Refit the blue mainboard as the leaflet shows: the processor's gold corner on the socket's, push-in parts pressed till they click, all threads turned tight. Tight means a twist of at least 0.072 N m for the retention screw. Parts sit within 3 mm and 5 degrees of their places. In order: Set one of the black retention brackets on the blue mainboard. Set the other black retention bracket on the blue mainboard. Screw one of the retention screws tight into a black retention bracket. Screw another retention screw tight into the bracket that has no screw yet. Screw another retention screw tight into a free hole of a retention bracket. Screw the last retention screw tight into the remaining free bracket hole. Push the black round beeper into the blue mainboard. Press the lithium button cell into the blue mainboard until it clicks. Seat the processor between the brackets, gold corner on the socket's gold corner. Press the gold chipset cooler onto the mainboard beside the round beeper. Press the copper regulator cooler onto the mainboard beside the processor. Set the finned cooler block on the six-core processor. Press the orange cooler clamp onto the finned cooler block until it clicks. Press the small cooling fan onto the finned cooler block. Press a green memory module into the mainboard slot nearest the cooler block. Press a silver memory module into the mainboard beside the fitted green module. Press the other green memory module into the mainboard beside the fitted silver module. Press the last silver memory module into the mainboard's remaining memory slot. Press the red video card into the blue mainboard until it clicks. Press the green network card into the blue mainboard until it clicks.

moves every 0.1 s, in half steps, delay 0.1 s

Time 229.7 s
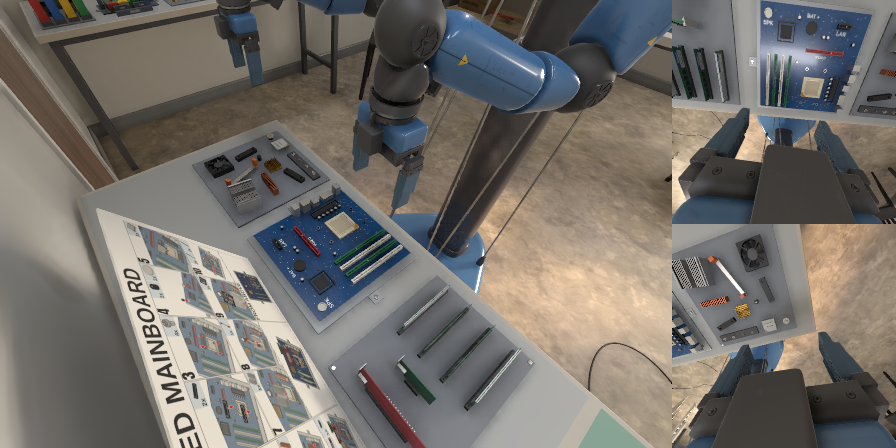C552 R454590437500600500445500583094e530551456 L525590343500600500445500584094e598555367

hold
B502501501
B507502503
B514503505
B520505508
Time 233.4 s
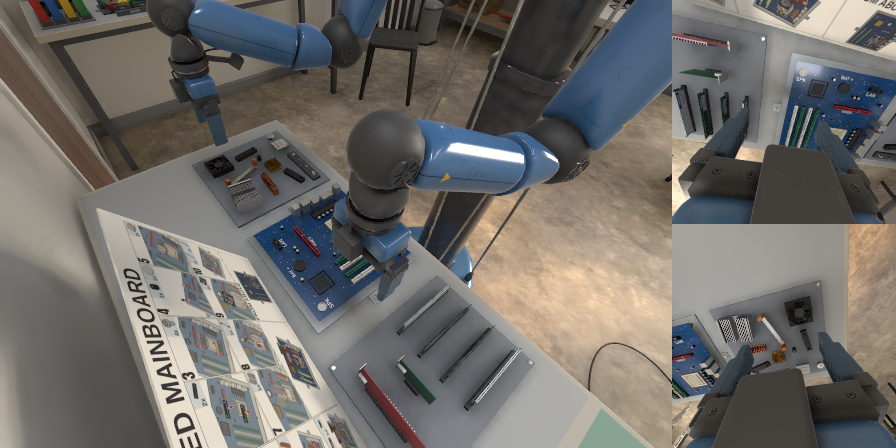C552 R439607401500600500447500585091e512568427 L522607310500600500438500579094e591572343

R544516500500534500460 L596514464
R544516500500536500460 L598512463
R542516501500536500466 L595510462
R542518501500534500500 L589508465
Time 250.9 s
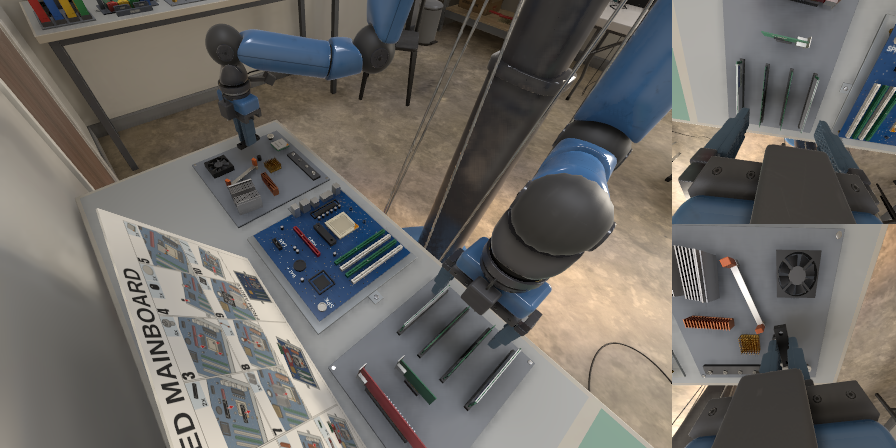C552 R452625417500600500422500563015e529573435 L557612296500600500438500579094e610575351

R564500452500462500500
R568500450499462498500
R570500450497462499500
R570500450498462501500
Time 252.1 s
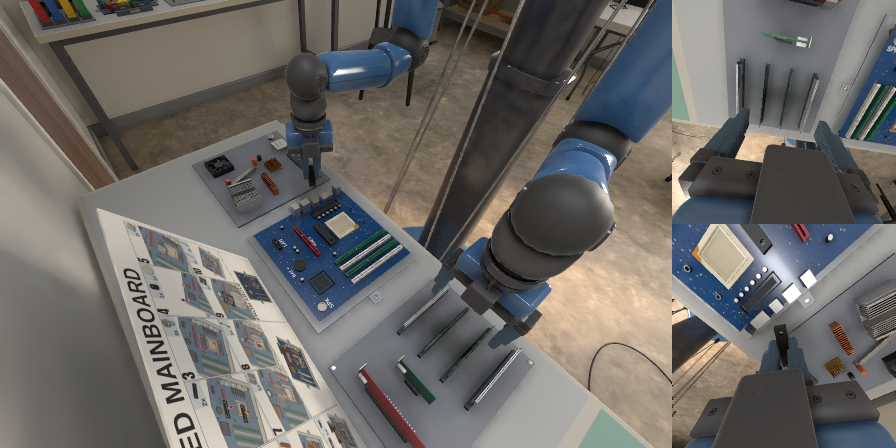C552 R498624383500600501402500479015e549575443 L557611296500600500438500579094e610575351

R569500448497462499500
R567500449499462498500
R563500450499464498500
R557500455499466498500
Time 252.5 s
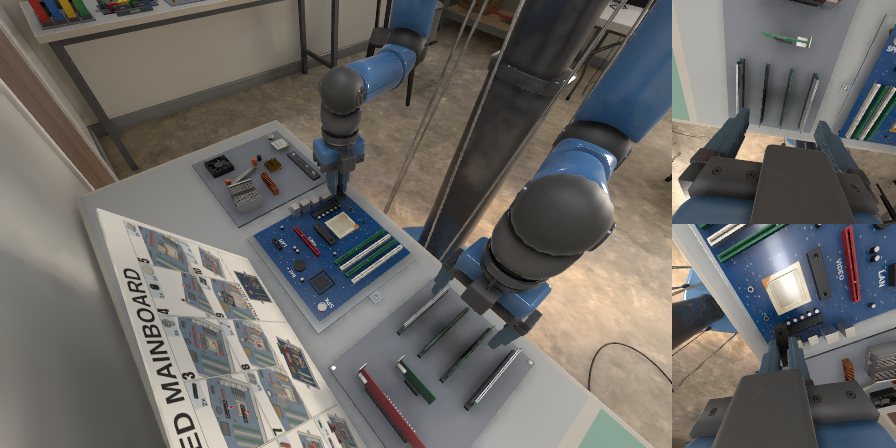C552 R513625371500600501413500452015e548575442 L557611296500600500438500579094e610575351

R544510465499474498500
R530520478499486498500
R515524489
R505524496
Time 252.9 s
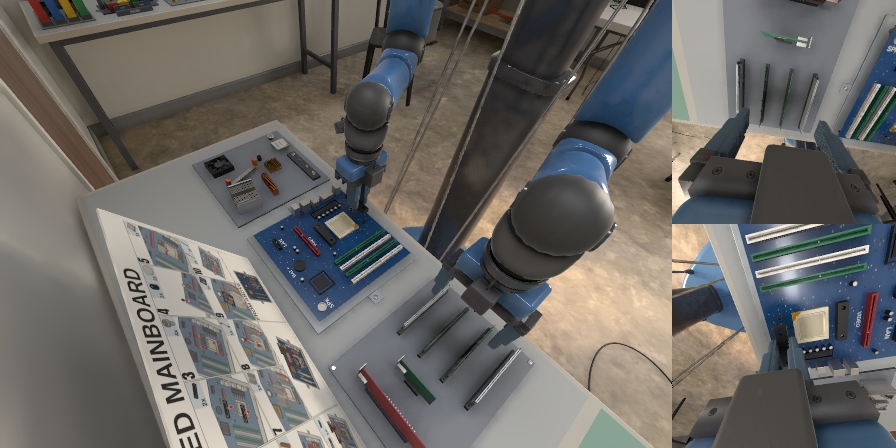C552 R521627365500600500421500438015e547575440 L557612296500600500438500579094e610575351

R500522500
R498516501
hold
R500502500
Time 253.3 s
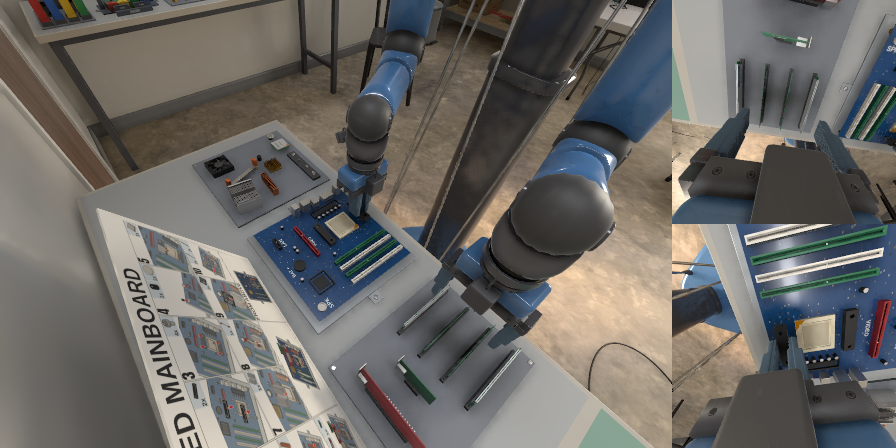C552 R521632365501600500421501438015e547575440 L557611296500600500438500579094e610575351

hold
hold
hold
R500506500
R501514497
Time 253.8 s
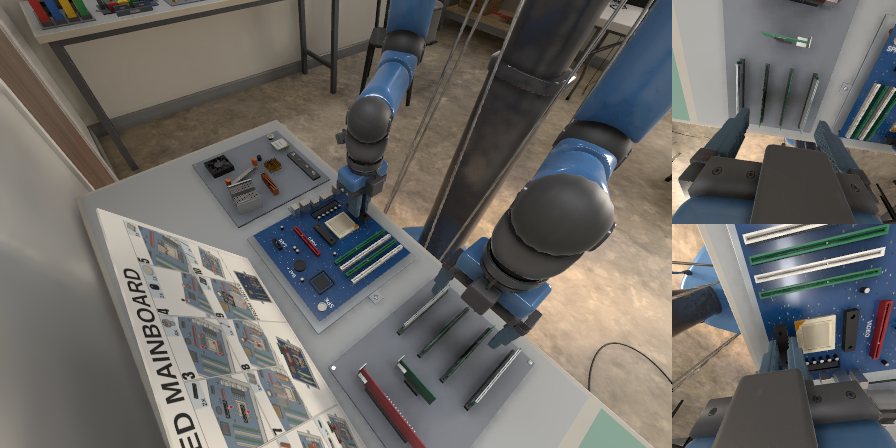C552 R521632365500600500421500438015e547575440 L557612296500600500438500579094e610575351

R501516497499500503500
R502514499
R500508500500500500500
hold
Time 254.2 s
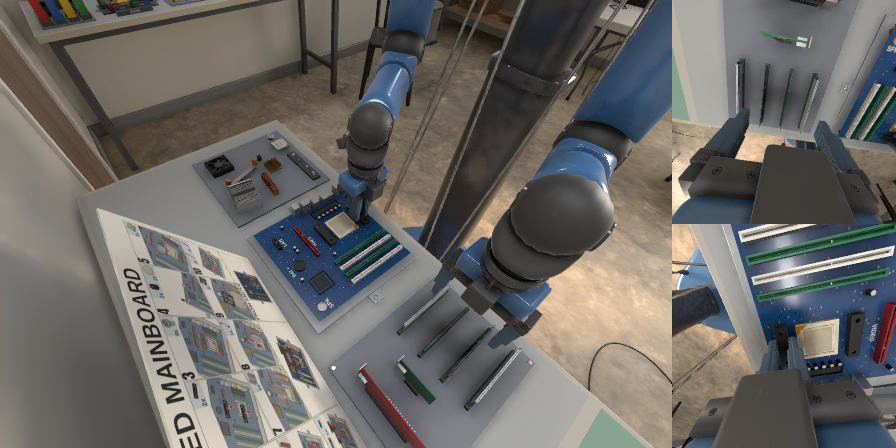C552 R521635364500600500421500438015e547575440 L557611296500600500438500579094e610575351

hold
hold
R500500500
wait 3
R500500500500500500510
R500500500500500500507
hold
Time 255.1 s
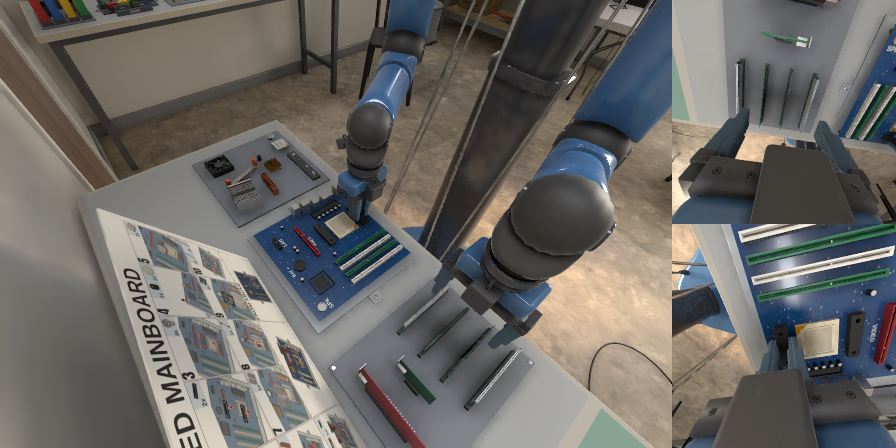C552 R521635364500600500421500438015e547575440 L557611296500600500438500579094e610575351

hold
hold
hold
R500492500
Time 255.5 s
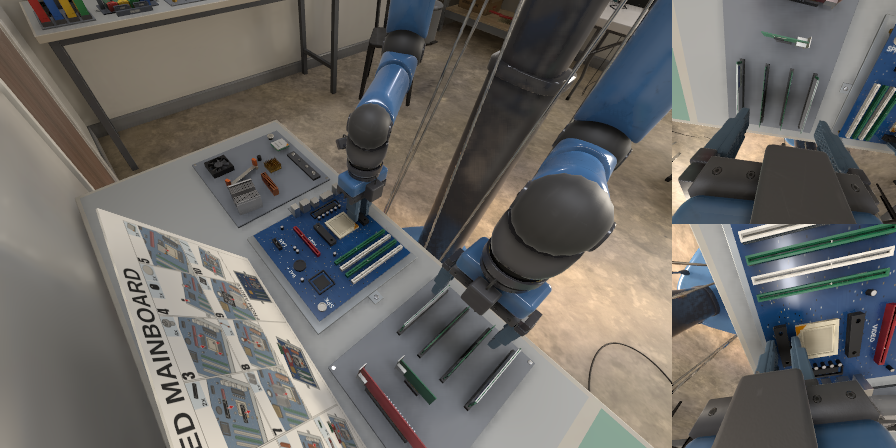C552 R521635364500600500421500438022e547575440 L557612296500600500438500579094e610575351

R499474503
R492460512
R478460534
R461468556
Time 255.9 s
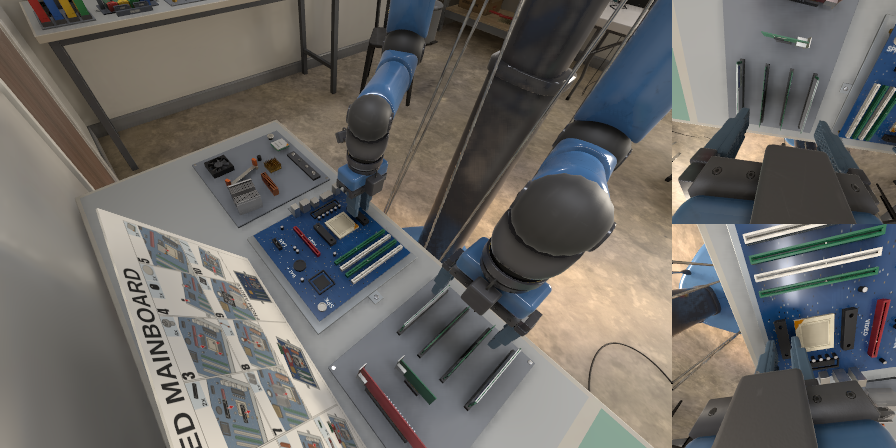C552 R520629366500600500421500438022e548575442 L557612296500600500438500579094e610575351

R447482574
R439496584
R438500587
R438500587
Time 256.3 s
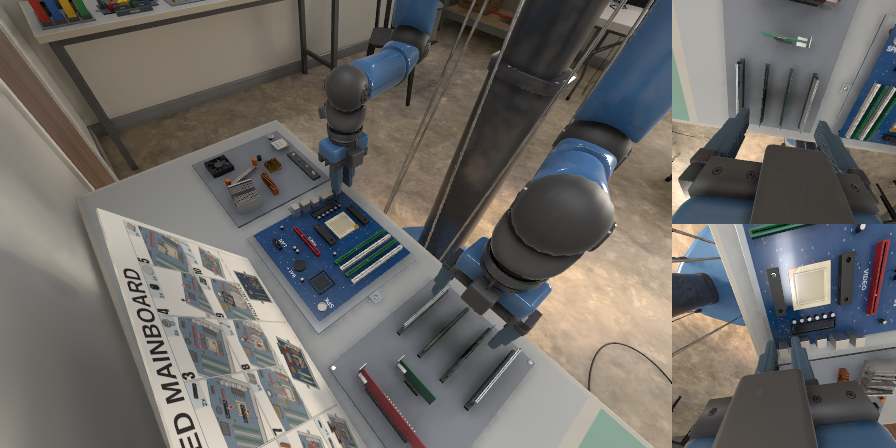C552 R508626383500600499421500438022e554574449 L557611296500600500438500579094e610575351

R439500584
R447506574
R462518552
R476526530
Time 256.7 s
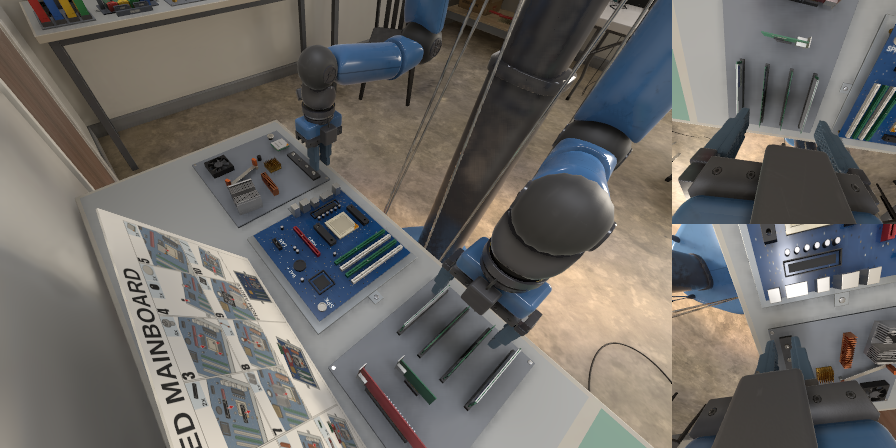C552 R497626398500600499421500438022e559574449 L557611296500600500438500579094e610575351

R489526514
R497520503
R500510500
hold
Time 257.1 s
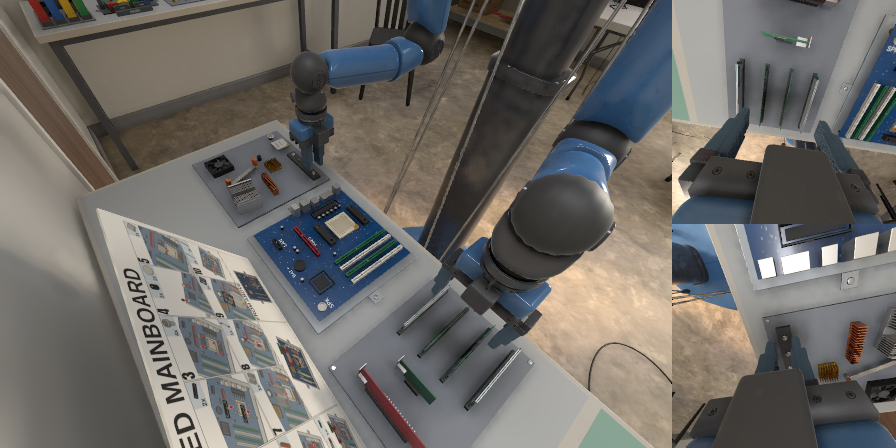C552 R494631402500600500421500438022e560574448 L557612296500600500438500579094e610575351

hold
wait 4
R499500498
hold
hold
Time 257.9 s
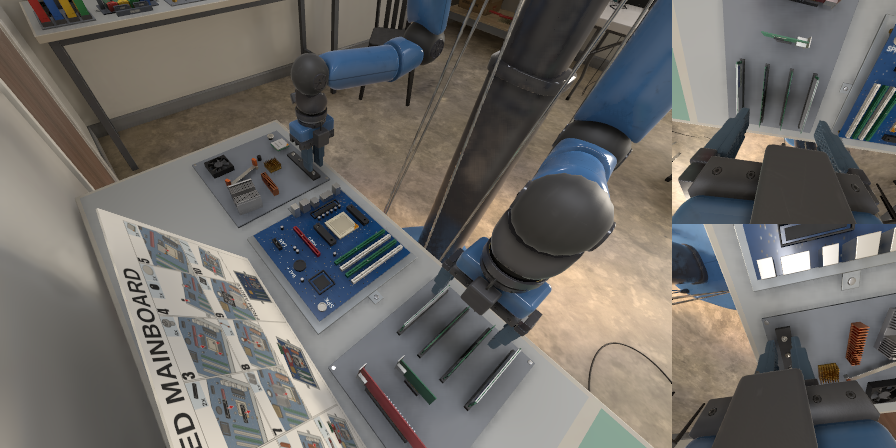C552 R494632402500600500421500438022e559574448 L557612296500600500438500579094e610575351

hold
R500514500
R499526498
R501526497
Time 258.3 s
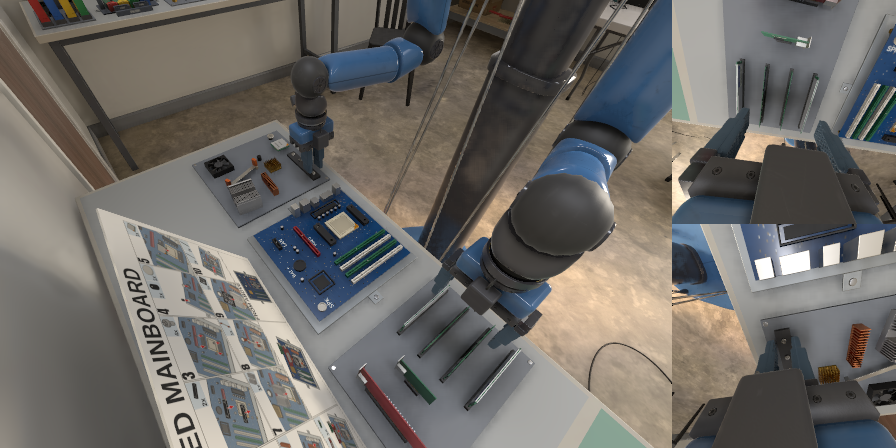C552 R494634402500600500421500438022e559574448 L557612296500600500438500579094e610575351

R500518500
R500510500
hold
hold
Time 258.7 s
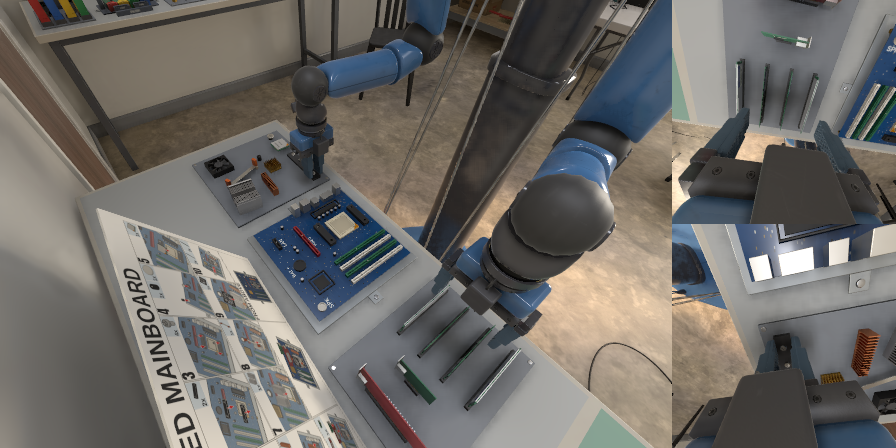C552 R494637402500600500421500438022e559574448 L557612296500600500438500579094e610575351

R500498500500500500478
hold
hold
hold
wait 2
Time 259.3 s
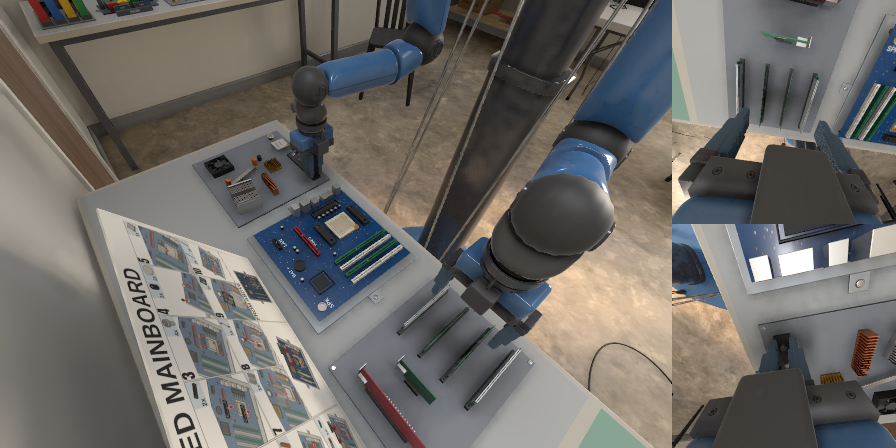C552 R494637401500600500421500438008e559574448 L557612296500600500438500579094e610575351

hold
R500500500
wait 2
R500484500
R500466500
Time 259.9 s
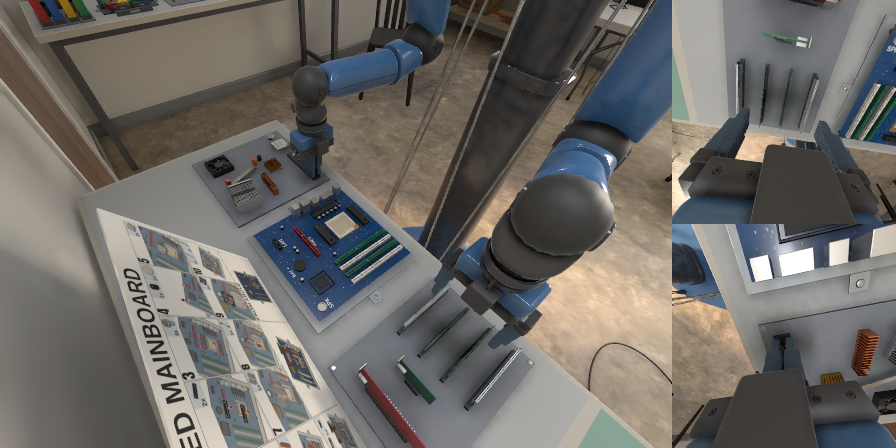C552 R494637402500600500421500438008e559574448 L557612296500600500438500579094e610575351

R503450492
R506442478500498500500
R510452454500496500500
R514470433500494500500
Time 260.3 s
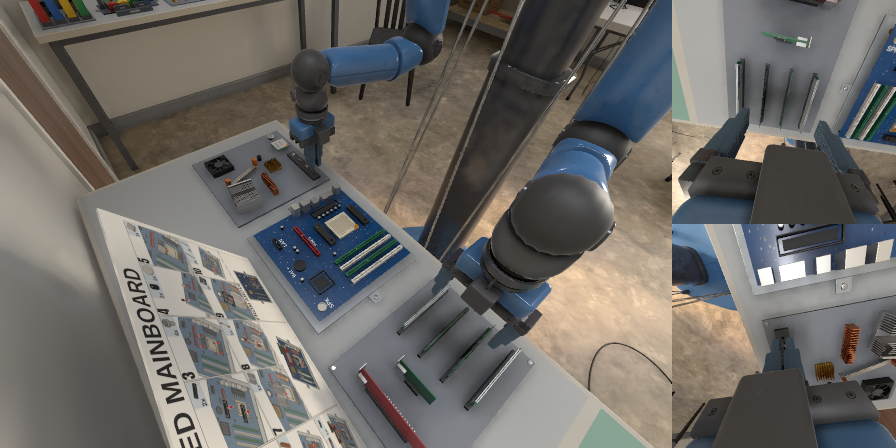C552 R495627399499600500422499438008e558574448 L557611296500600500438500579094e610575351

R518486418499494498500
R521496408499494498500
R522500405499494498500
R522500405499494498500
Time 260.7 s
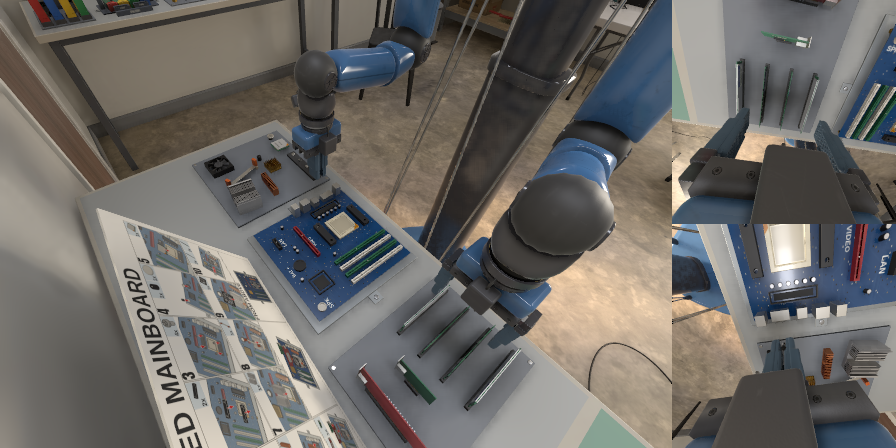C552 R498623382500600500425500434008e549575443 L557611296500600500438500579094e610575351

R522498405500494500500
R522498405498494501500
R521500408497494499500
R519502415499494498500
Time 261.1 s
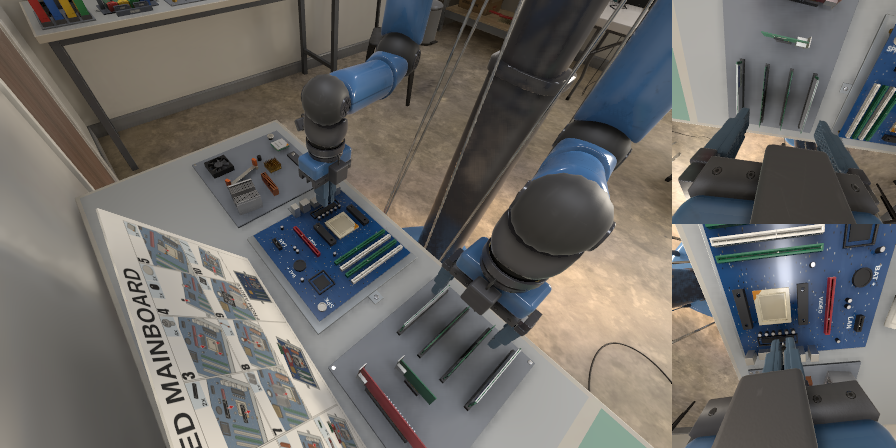C552 R503623361500600501428500431008e542575430 L557611296500600500438500579094e610575351

R514506433500496500500
R510514454498498501500
R506518478
R502520495
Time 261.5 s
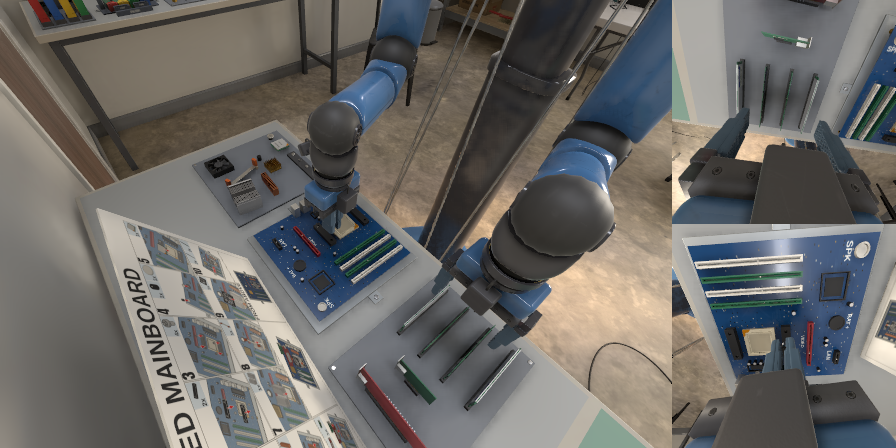C552 R507626345500600500430500429008e538572419 L557612296500600500438500579094e610575351

R500518500
R500514500
hold
hold
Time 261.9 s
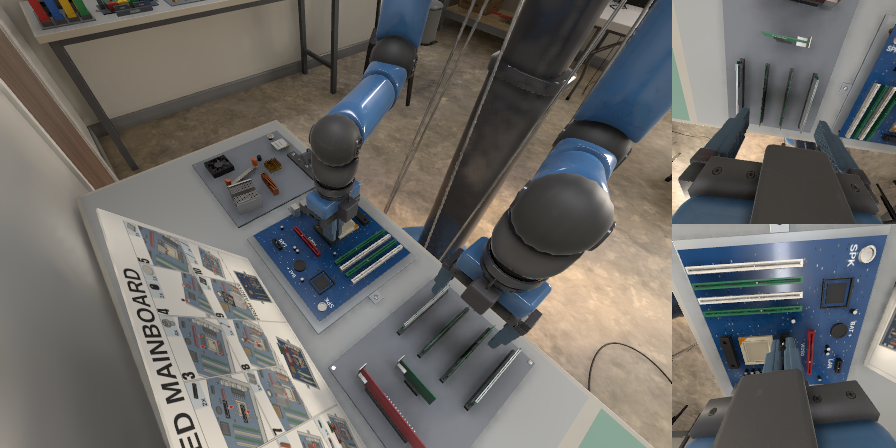C552 R507629345500600500430500429008e538572419 L557611296500600500438500579094e610575351

R500500500
hold
hold
hold
R500508500
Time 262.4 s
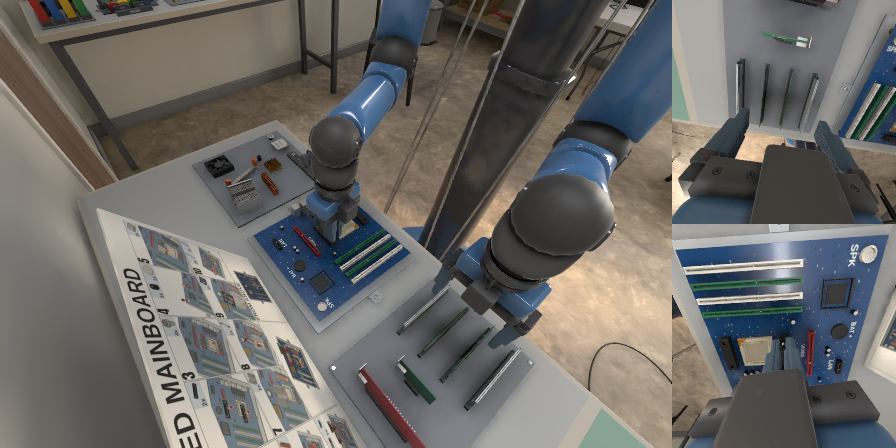C552 R507629345500600500430500429008e538572419 L557611296500600500438500579094e610575351

R500516500
R500518500
R500514500
R500508500
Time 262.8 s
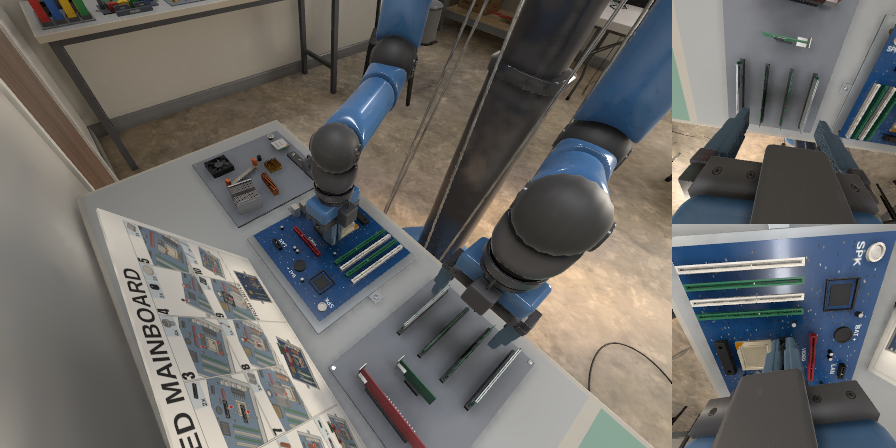C552 R506633345500600500430500429008e538572419 L557612296500600500438500579094e610575351

hold
hold
R501502502500544500500
R501502502500590500500
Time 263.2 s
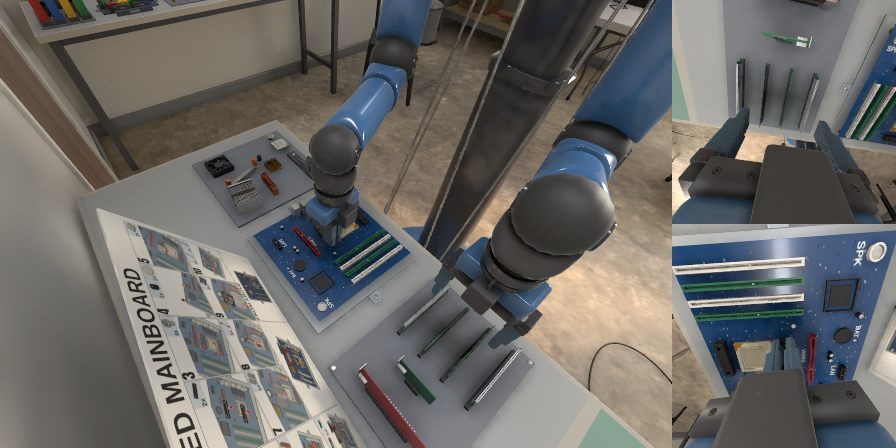C552 R506633345500600500421499438008e538572419 L557612296500600500438500579094e610575351

R501502502500608500500
R501502502499610498500
R501502502499610498500
R503502501502608499500
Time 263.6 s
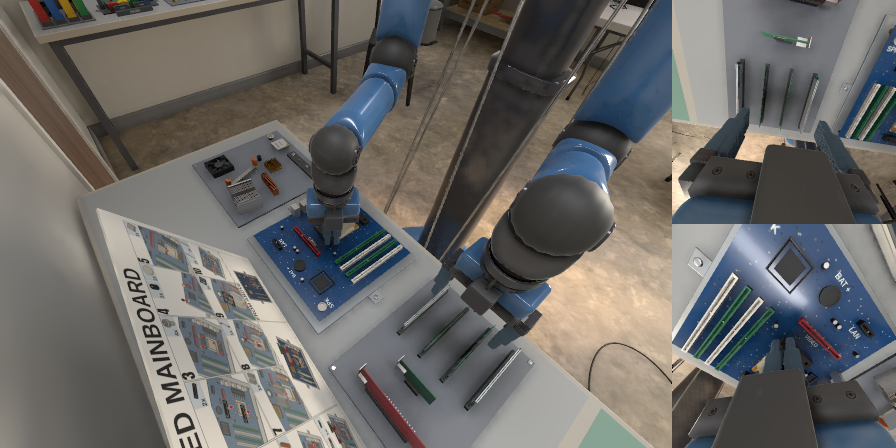C552 R506633345500600499400500505008e538572419 L557612296500600500438500579094e610575351

R503502501502608499500
R503502503499610498500
R503502503499610498500
R503502501500610500500
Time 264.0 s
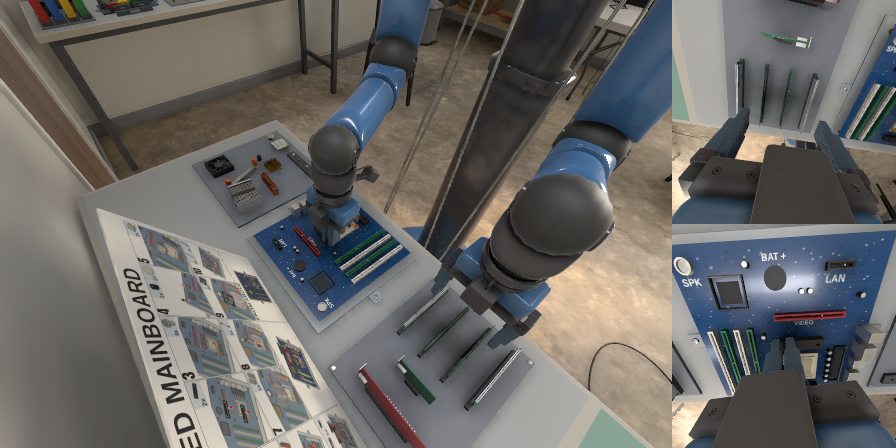C552 R506633345500600500444500583008e538572419 L557612296500600500438500579094e610575351

R504502500500608500500
R504502500499608498500
R504502500499610498500
R504502500499610498500
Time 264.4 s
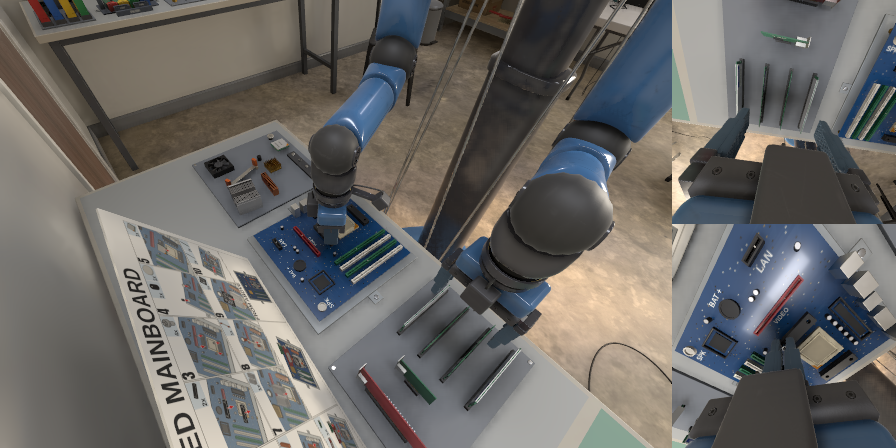C552 R506633345499600500523500597008e538572418 L557611296500600500438500579094e610575351

R504502500499608498500
R504502498499608498500
R504502498499608498500
R504502498500610500500
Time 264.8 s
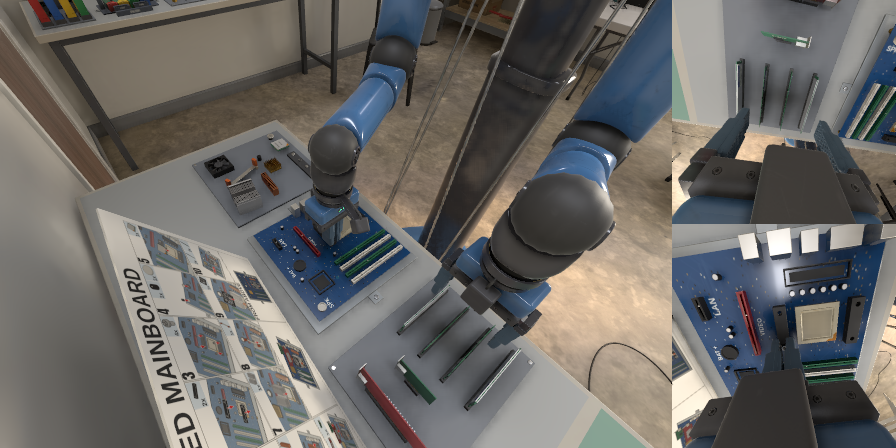C552 R506633345500600500587500550008e538572418 L557611296500600500438500579094e610575351

R504502498500610500500
R503502497498602501510
R503502497498562501507
R503502497499522498500
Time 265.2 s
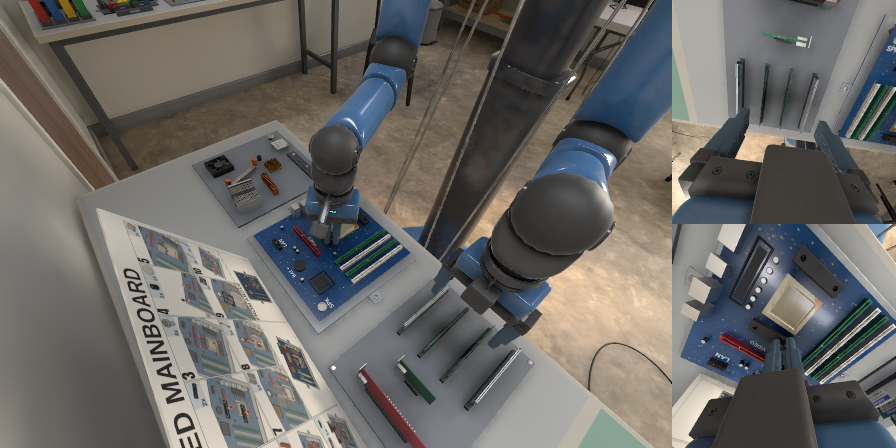C552 R506633345499600500599501486008e538572419 L557611296500600500438500579094e610575351

hold
R499500498500498500500
R498500501498484501500
R499502503498464501500
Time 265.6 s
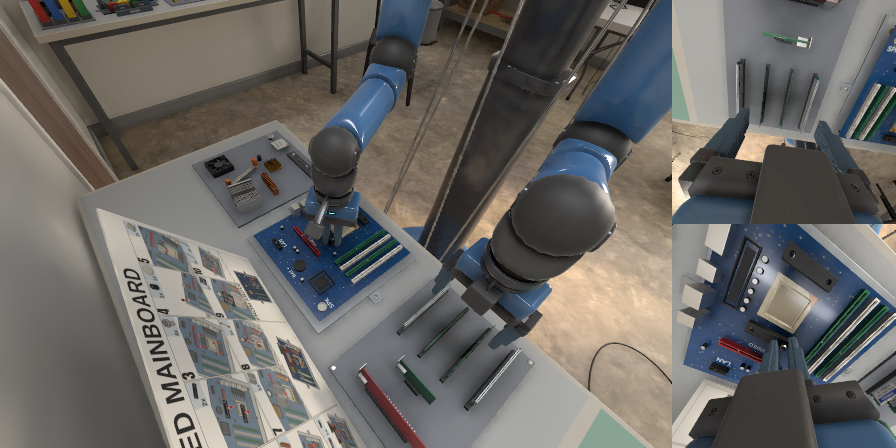C552 R506633345500600500599500487015e538572418 L557612296500600500438500579094e610575351

R499502503500434500500
R500500500500406500500
R500498500500396500500
R500500500500394500500
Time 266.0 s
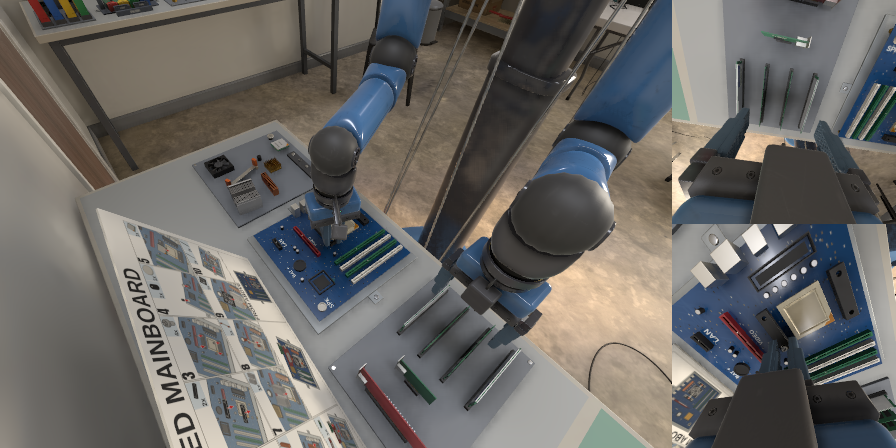C552 R506634345500600500592500540015e538572419 L557611296500600500438500579094e610575351

R500500500500394500500
R500500500500392500500
R500498500500392500500
R500498500500394500500
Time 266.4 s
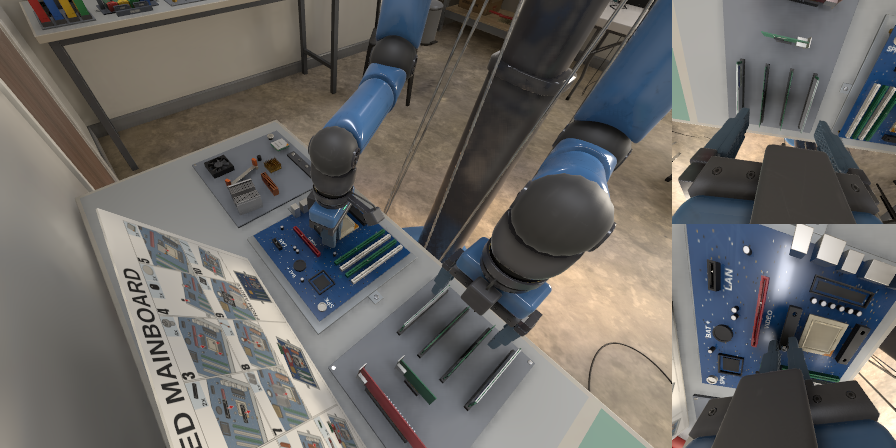C552 R506634345500600500535500594015e538572419 L557612296500600500438500579094e610575351

R500500500500394500500
R500500500500392500500
R500500500500392500500
R500500500500394500500
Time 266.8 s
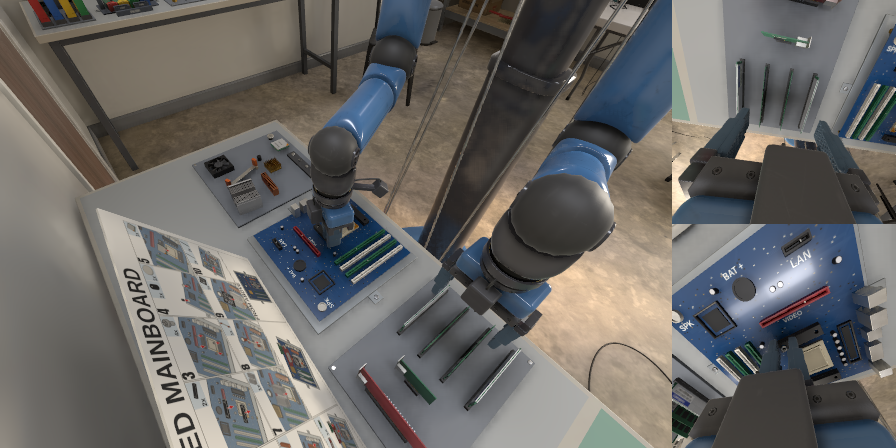C552 R506634345500600500447500585015e538572419 L557612296500600500438500579094e610575351

R501500502500394500500
R501498502500392500500
R500498500500392500500
R502500499500394500500
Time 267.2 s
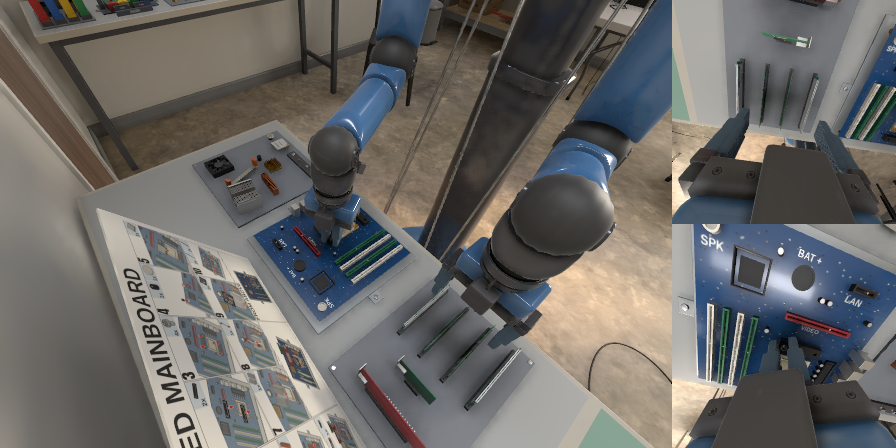C552 R506634345500600500404500529015e538572419 L557611296500600500438500579094e610575351

R502500499500394500500
R500500500500392500500
R500500500500392500500
R500500500500394500500
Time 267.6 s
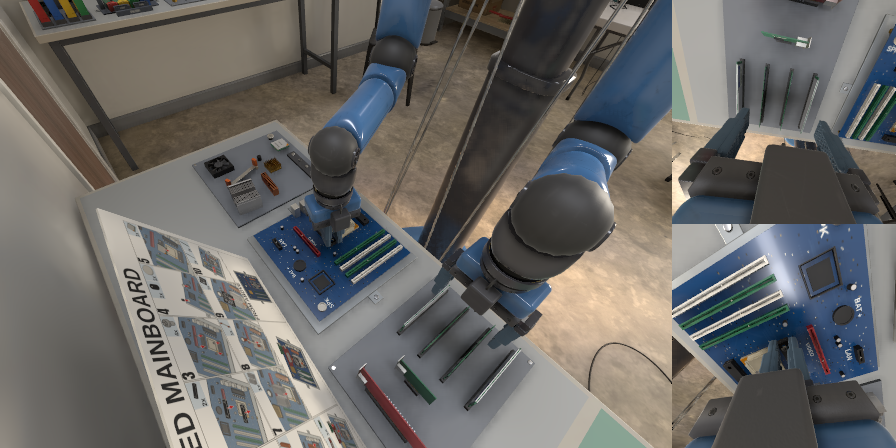C552 R506634345500600500413500450015e538572418 L557612296500600500438500579094e610575351

R500500500500394500500
R500498500500392500500
R500498500498392501500
R500500500498394501500
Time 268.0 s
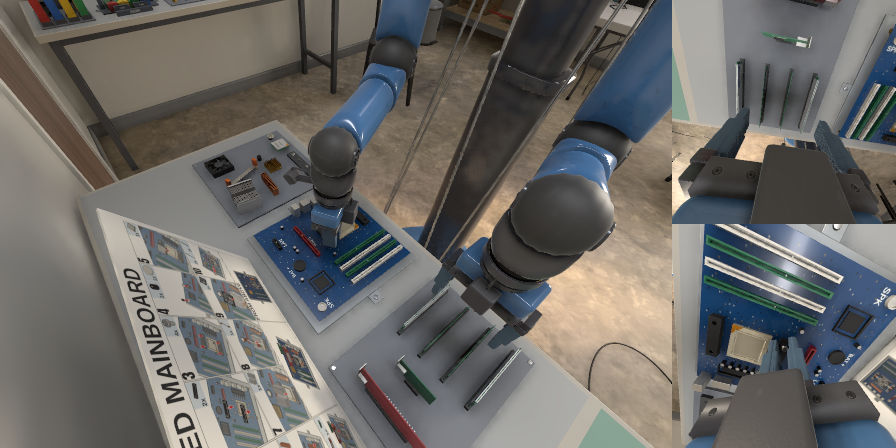C552 R506633345500600500487500401015e538572418 L557612296500600500438500579094e610575351

R501500502500394500500
R500500500500392500500
R500500500500394500500
R500500500500402500500
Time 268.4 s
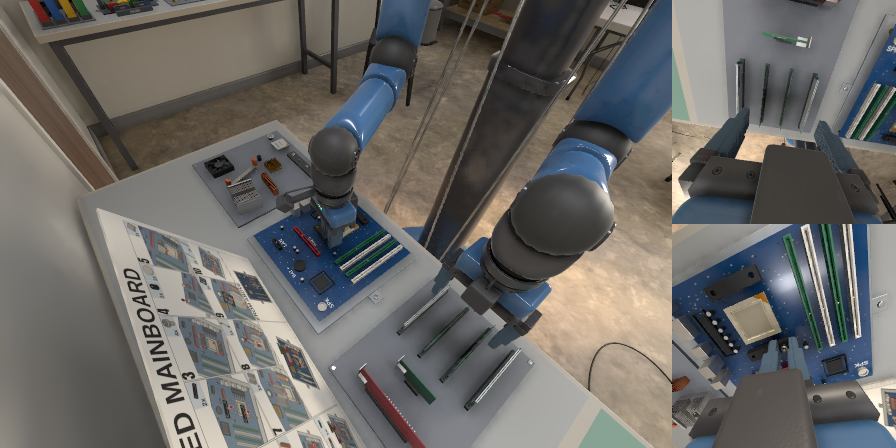C552 R506634345500600500562500422015e538572419 L557612296500600500438500579094e610575351

R500498500500438500500
R500498500500478500500
hold
hold
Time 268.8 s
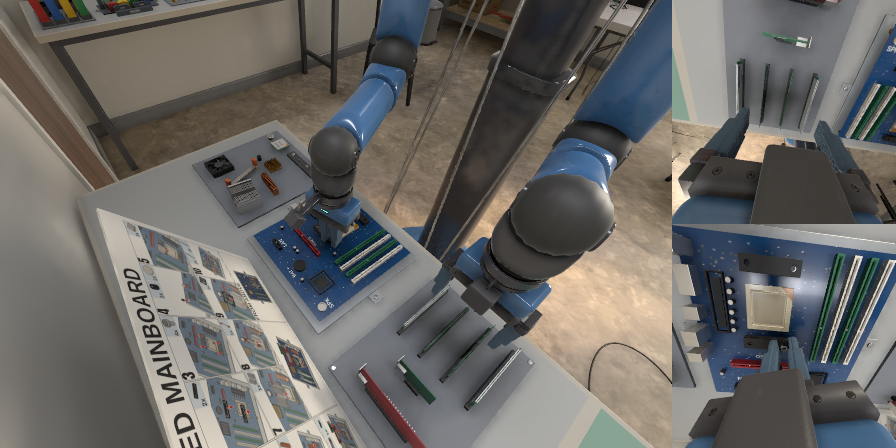C552 R506634345500600500582500442015e538572418 L557612296500600500438500579094e610575351

R500500500500500500485
hold
hold
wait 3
R500500500500526500500
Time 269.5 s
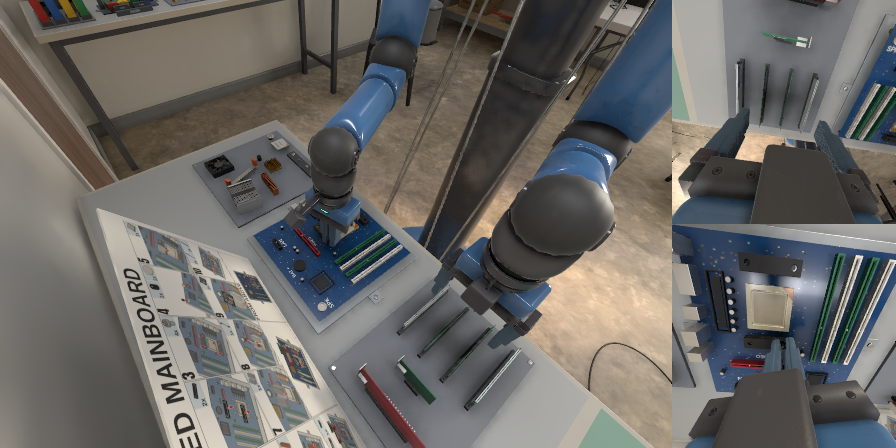C552 R506634345500600500582500442008e538572418 L557612296500600500438500579094e610575351

R500500500500570500500
R500500500500598500500
R500500500500608500500
R501500502500610500500
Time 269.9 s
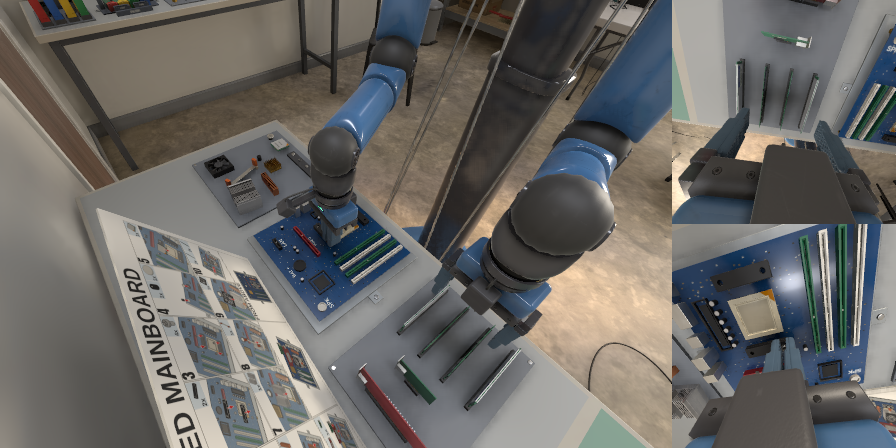C552 R506634345500600500539500408008e538572418 L557611296500600500438500579094e610575351

R501500502500610500500
R500500500500610500500
R500500500500610500500
R500500500500608500500
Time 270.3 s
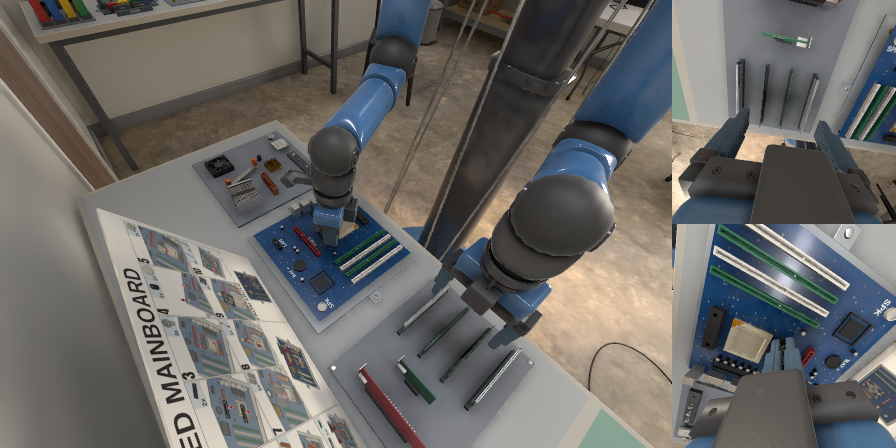C552 R506634345500600500458500409008e538572419 L557612296500600500438500579094e610575351

R500500500500610500500
R500500500500610500500
R500500500500610500500
R500500500500610500500
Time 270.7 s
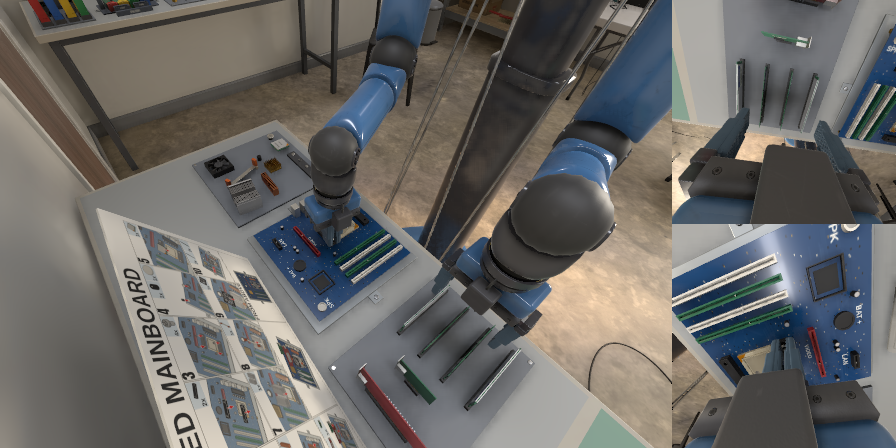C552 R506634345500600500405500470008e538572419 L557612296500600500438500579094e610575351

R500498500500610500500
R500498500500610500500
R500498500500610500500
R500498500500608500500
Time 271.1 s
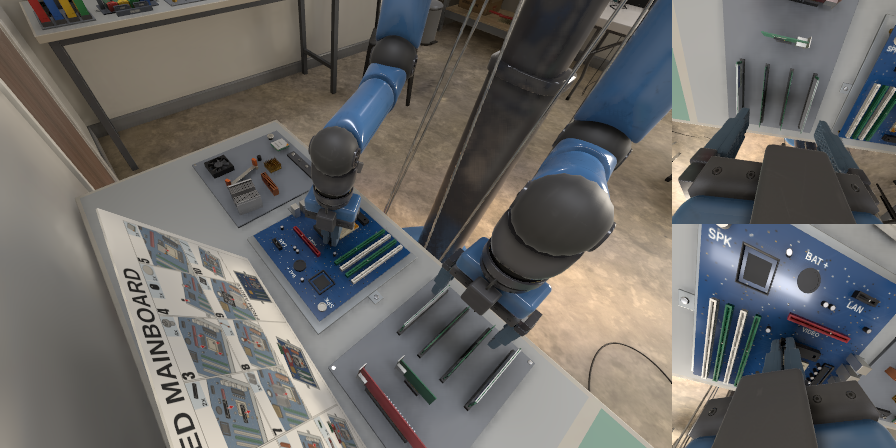C552 R506634345500600500414500551008e538572419 L557612296500600500438500579094e610575351

R500498500500610500500
R500498500500610500500
R500498500500610500500
R500498500500610500500
